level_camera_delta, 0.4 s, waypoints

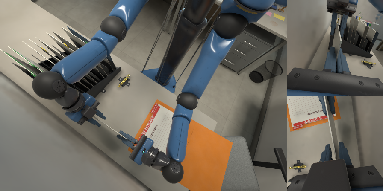R -119 528 101, 42 88 -23, -54 3 -84, 22. L -29 537 43, -83 18 53, 54 -3 84, 6. Base. Camera 760, 10 92 37, 99 -11 0

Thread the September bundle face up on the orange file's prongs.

R500500500500500500478 L500500500500500500494 B500500500
